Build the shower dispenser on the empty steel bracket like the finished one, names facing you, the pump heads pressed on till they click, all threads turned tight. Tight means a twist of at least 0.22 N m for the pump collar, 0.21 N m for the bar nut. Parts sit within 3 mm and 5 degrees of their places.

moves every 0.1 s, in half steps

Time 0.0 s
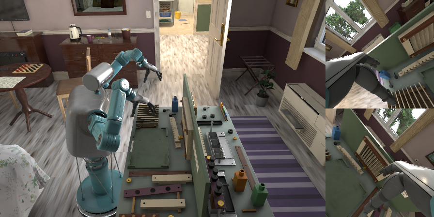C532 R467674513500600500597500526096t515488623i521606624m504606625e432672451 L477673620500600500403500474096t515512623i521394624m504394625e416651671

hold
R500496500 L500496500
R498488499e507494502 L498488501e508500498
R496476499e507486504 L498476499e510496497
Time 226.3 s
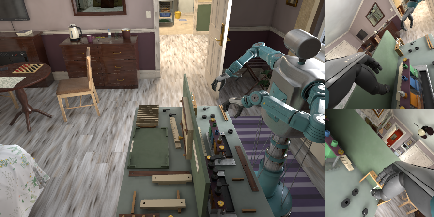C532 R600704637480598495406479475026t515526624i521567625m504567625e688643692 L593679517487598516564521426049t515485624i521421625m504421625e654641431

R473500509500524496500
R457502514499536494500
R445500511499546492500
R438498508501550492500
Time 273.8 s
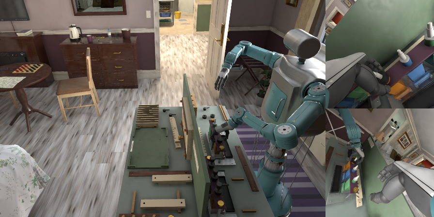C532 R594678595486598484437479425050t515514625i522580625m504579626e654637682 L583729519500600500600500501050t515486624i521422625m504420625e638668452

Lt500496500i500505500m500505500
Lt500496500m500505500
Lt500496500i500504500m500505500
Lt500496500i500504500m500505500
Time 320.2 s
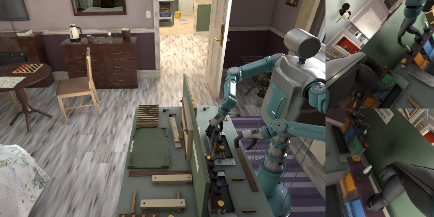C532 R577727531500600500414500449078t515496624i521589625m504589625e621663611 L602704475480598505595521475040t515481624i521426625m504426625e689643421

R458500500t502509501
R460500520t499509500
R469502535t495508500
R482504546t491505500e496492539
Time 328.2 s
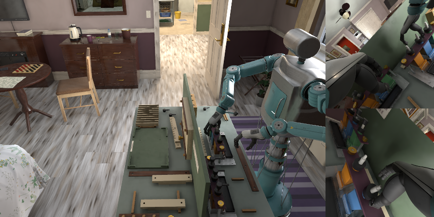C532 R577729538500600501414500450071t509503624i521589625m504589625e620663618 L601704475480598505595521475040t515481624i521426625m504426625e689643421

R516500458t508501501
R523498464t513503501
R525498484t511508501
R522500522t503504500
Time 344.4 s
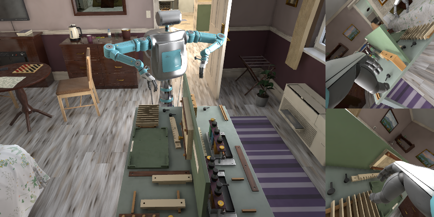C532 R474704641514598485567479429050t515515624i521580625m504579626e387643696 L578709712496598479518521596040t515481624i521426625m504426625e633652800

B500449547
B500452545
B499455542
B499458539
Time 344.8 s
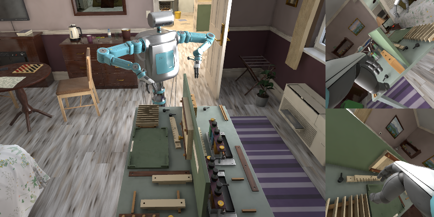C532 R474704628516598487576479439050t515515624i521580625m504579626e380643670 L567709713499598479505521598040t515481624i521426625m504426625e609652807

B500461536
B500464533
B499467530
B499471527
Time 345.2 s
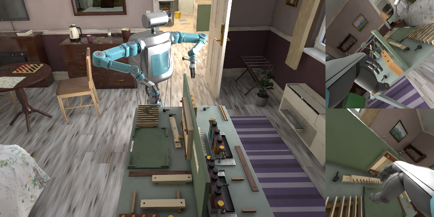C532 R474704619517598488582479447050t515515624i521580625m504579626e376643651 L559709712501598479495521598040t515481624i521426625m504426625e590652811

B499475524
B499478521
B500481517
B500485514
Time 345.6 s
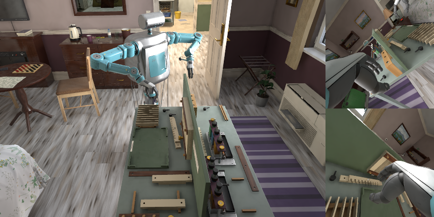C532 R475704614518598489585479451050t515515624i521580625m504579626e376643638 L554709712502598479490521597040t515481624i521426625m504426625e578652812

B500489511
B499492507
B499496503
hold
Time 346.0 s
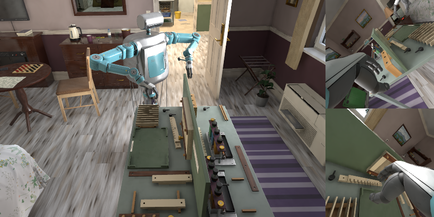C532 R475704612518598490586479453050t515515624i521580625m504579626e375643634 L552709711503598479488521597040t515481624i521426625m504426625e574652812

hold
hold
hold
hold
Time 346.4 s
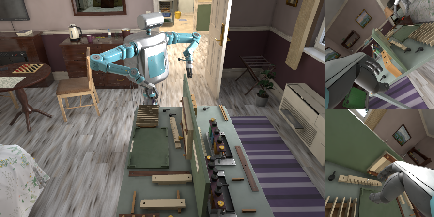C532 R476704612518598490586479453050t515515624i521580625m504579626e375643634 L552709711503598479488521597040t515481624i521426625m504426625e574652812

Rt500503500i500497500m500497499 L499478483
Rt500505500i500495500m500495499 L499454462503502500500
Rm500495500 L497430439504502501500
Rt500507500i500496500m500498500 L497412425504502501500
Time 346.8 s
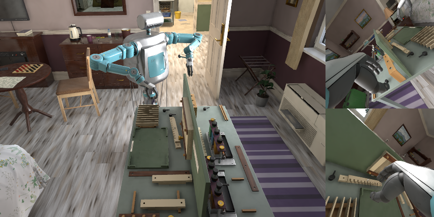C532 R475704612518598490586479453041t515519624i521575625m504575625e375643634 L552698702502598481489519597040t515481624i521426625m504426625e578651804

Rt500500501i500499500 L493404420506502500500
Rt501506499i500495499m500498499 L489406416506502500500e523450395
Rt500498500i500501500m500499500 L470422410506504500500
Ri500501500 L447444406507504501500
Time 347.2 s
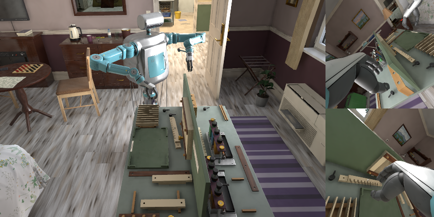C532 R476704612518598490586479453037t515522624i521573625m505574625e375643634 L547680684502599485491515599040t515481624i521426625m504426625e582641781

Rm500501501 L426472406509504502500
L413492408508504499500e474482363
L408504411508504499500e459484365
L407516418507504501500e451492380
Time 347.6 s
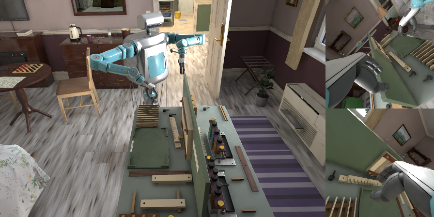C532 R475704612518598490586479453040t515519624i521574625m504575625e375643634 L529678665501600493494507600040t515481624i521426625m504426625e577637751

L415550439507504501500
L427582462506504500500
L436604481
L443614492502502501500
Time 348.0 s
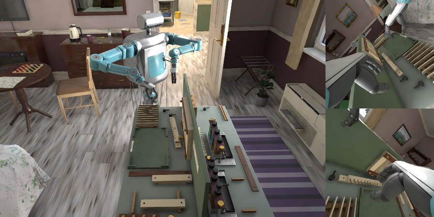C532 R476704612518598490586479453040t515519624i521574625m504575625e375643634 L514696657500600497496503600040t515481624i521426625m504426625e568644734

L446618498e468570469
L447616496502502501500e463568473
L447614496503502500500e459570474
L447612496e453570478
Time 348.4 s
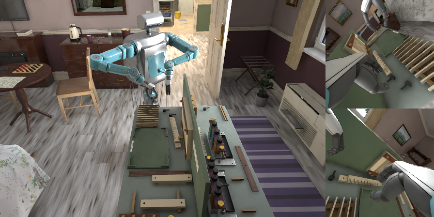C532 R475704612518598490586479453040t515519624i521574625m504575625e375643634 L502721657500600499497501600040t515481624i521426625m504426625e560659728

L454602497
L463584497502502501500
L477560499
L490536499e486532504
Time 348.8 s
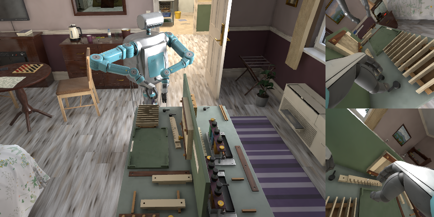C532 R475704612518598490586479453040t515519624i521574625m504575625e375643634 L496737656500600500498500600040t515481624i521426625m504426625e551671726

L497518500e492526509
L500510500e495520509
Le498510506
hold
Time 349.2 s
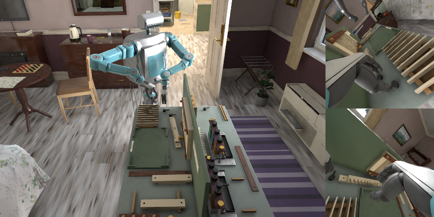C532 R475704612518598490586479453040t515519624i521574625m504575625e375643634 L496739656500600500498500600040t515481624i521426625m504426625e550675727

hold
hold
L500522503501498498500
L499546502501496498500
L499560502e477550517
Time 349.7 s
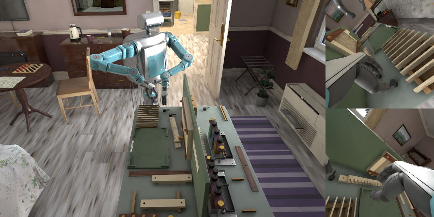C532 R475704612518598490586479453040t515519624i521574625m504575625e375643634 L496744656500600501497499600040t515481624i521426625m504426625e549678728

L500564500498498499500e473564527
L502562501e471560530
L500554500e472548526
L500538500e479534518
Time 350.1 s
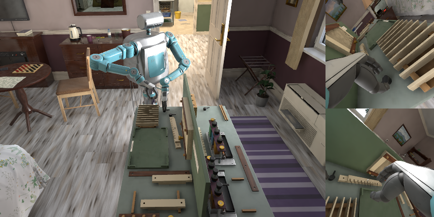C532 R476704612518598490586479453040t515519624i521574625m504575625e375643634 L496757656501600500496500600040t515481624i521426625m504426625e543690733

L500524500e485524514
L500512500e491516511
L500508500e492512509
hold
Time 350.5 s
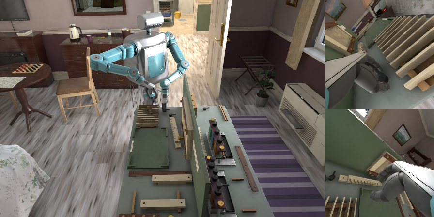C532 R475704612518598490586479453040t515519624i521574625m504575625e375643634 L496760656501600500496500600040t515481624i521426625m504426625e540694735

hold
hold
Lt500494500i500504500m500504500
L500500500
Li500504500m500504500
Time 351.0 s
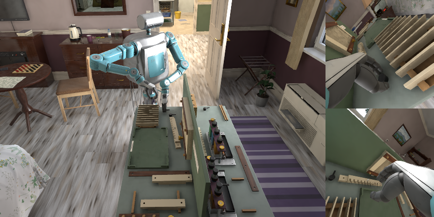C532 R475704612518598490586479453040t515519624i521574625m504575625e375643634 L496760656501600500496500600036t515479625i521428625m504428625e540694736

Lt500495500i500504500m500504500
Lt500496500i500504500m500504500
Lt500496500i500504500m500504500
Lt499496500i500504500m500504500
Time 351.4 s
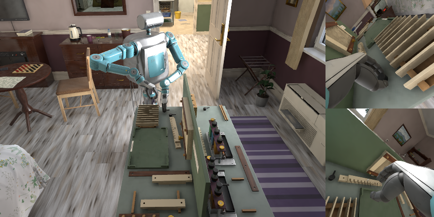C532 R475704612518598490586479453040t515519624i521574625m504575625e375643634 L496760656501600500496500600024t516472625i521433625m504433625e540694736

Lt499500500i500504500m500504500
Lt500499499i500499500m500499500
Lt501494498i500501499m500500499
Lt501490497i500502499m500501499
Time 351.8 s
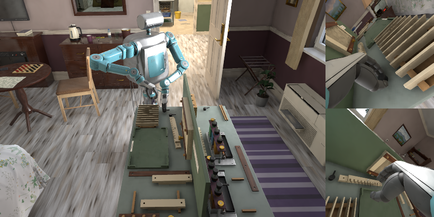C532 R475704612518598490586479453040t515519624i521574625m504575625e375643634 L496760656501600500496500600023t515472624i521434625m504434625e540694736

Lt501492498i500504499
R503502503500494500500 L500486503m500503499
R512508508500484503500 L503460508t500494499
R519516514500470506500 L513442530
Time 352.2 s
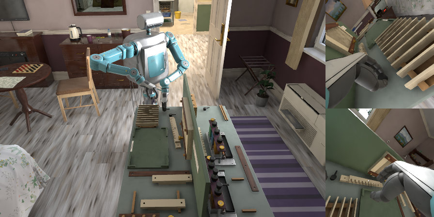C532 R476705613518598491588480458040t515519624i521574625m504575625e376643633 L496756657501600500496500600022t516470624i521434625m504434625e542693736

R527524521502458507500 L529440568500498500500i500504499
R531526525501450508500 L539442595500496500500e575488566
R536526526499448507500 L542442606502496501500e574482573
R536526526499446507500 L547442605e570476578
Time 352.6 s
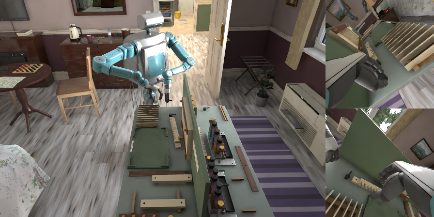C532 R483710618515599497598485490040t515519624i521574625m504575625e383646628 L503744675501600499494501600022t515470624i521434625m504434625e556690748

R536526526499446507500 L555440598503498500500e566468582
R536528526499446507500 L561442588501496498500e561460582
R534528528499446507500 L545460558e541470557
R526522522499458504500 L520484523
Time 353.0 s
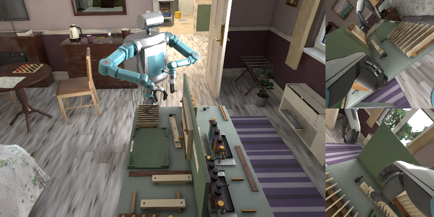C532 R490716624509600501595491529040t515519624i521574625m504575625e396649622 L514732692501600499492501600022t515470624i521434625m504434625e568683764

R512510511499478502500
hold
hold
hold
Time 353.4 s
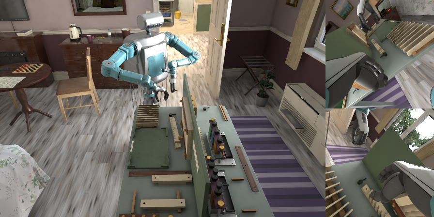C532 R492717625509600501592491538040t515519624i521574625m504575625e399650621 L514732692501600500492500600022t515470624i521434625m504434625e568683765

R500502503500490503500 L525488511
R499506510500478503500 L548472524
R500508516497464503500 L575456539502498501500
R498510520496454505500 L594448548500496503500
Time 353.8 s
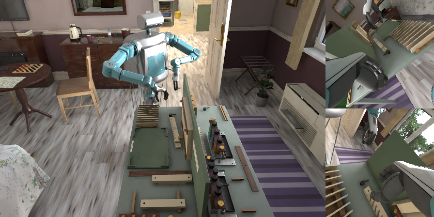C532 R491718627507600502585493552040t515519624i521574625m504575625e402651620 L523727697501600500491500600022t515470624i521434625m504434625e573677773

R497512521496450505500 L602442550e535416605
R497512521496448505500 L601442551500498500500e522414605
R497512521496448505500 L590446547500498500500e506426593
R497512521496448505500 L575454539500496500500
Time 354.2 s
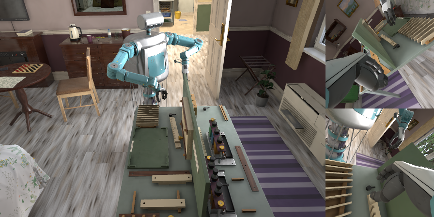C532 R491721631503600501564497577040t515519624i521574625m504575625e410654618 L542716707500600500489500599022t515470624i521434625m504434625e578660796

R496512523496448505500 L554470526
R496512523496448505500e548502494 L534482516
R497512521495448503500 L519490509
R498512520495450503500 L510494504
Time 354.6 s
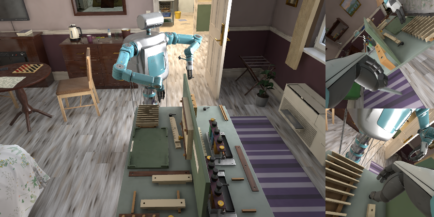C532 R490723636501600498526502597040t515519624i521574625m504575625e420655617 L553710712500600500488500599022t515470624i521434625m504434625e577654804

R497510519495458503500
R498508514496468502500
R499504510499478502500
R498504506499488502500
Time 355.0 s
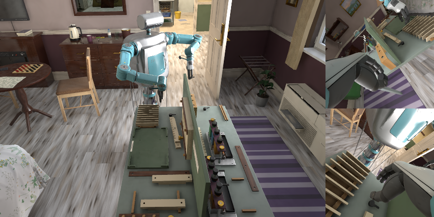C532 R489725639500600496500504600040t515519624i521574625m504575625e426656617 L553710712500600500488500599022t515470624i521434625m504434625e577654804

R499502504499494502500
R500500503500496500500 Lt501494499m500503499
hold
hold
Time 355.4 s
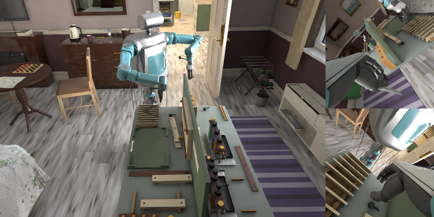C532 R489725640500600495497505600040t515519624i521574625m504575625e427656617 L553710712500600500488500599022t516471624i521434625m504434625e577654804

hold
Lt501495499 B502503497
Lt501496499i499503499 B508511488
B517523476
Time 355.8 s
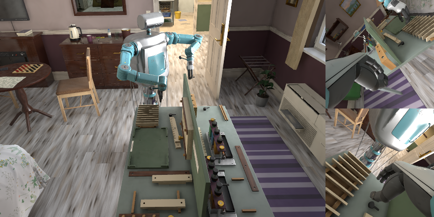C532 R489725640500600495498505600040t515519624i521574625m504575625e427656618 L553709712500600500489500599022t516471624i521434625m504434625e580654803

Lt500496499 B525533465
Li500503500 B531541457
L504502501 B535546452
B536547450
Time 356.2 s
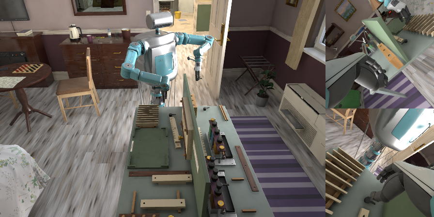C532 R498725640499600495511505599040t515519624i521574625m504575625e433656626 L571710703500600500502500600022t516471624i521435625m504434625e608654790

B535544452
B531539458
B525532466
L496498500 B516522476
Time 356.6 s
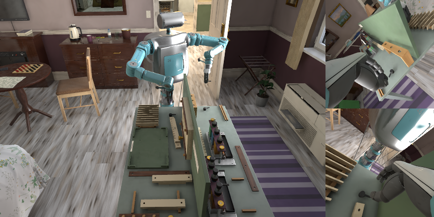C532 R507725638498600496524505597040t515519624i521574625m504575625e440656633 L588710691500600500515500599022t516471624i521435625m504434625e635654773

L496498500500500500500 B507511488
hold
hold
hold
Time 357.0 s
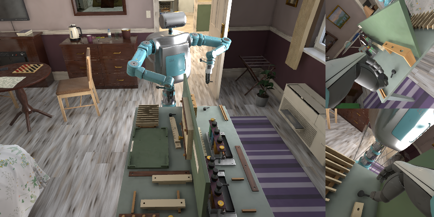C532 R507725638498600496526505596040t515519624i521574625m504575625e441656635 L589710689500600500517500599022t516471624i521435625m504434625e639654770

Lt499495499
hold
hold
hold
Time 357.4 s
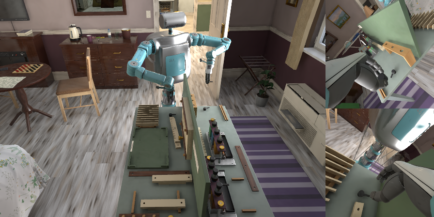C532 R508725638498600496526505597040t515519624i521574625m504575625e441656635 L589710689500600500517500599022t516471624i521435625m504434625e639654770

R504522502
R509540504498498499500
R506542505
R504530502
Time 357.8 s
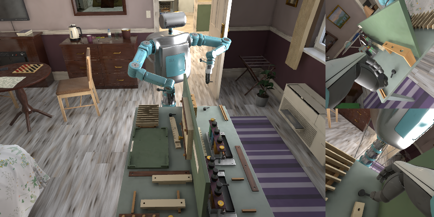C532 R509731639499600495525505597040t515519624i521574625m504575625e443659635 L590710689500600500517500599022t516471624i521435625m504434625e639654770

R502518501
R500510500
hold
hold
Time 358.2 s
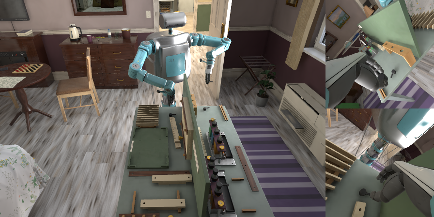C532 R509734639499600495525505597040t515519624i521574625m504575625e444661635 L590710689500600500517500599022t516471624i521435625m504434625e639654770

hold
hold
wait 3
R498524499
R498552499
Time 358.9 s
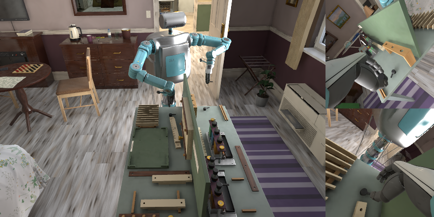C532 R508738639499600495525505597040t515519624i521574625m504575625e444662635 L590710689500600500517500599022t516471624i521435625m504434625e639654770

R499570502 Lm501501500
R500574500e522530506
R500574500
R500568500
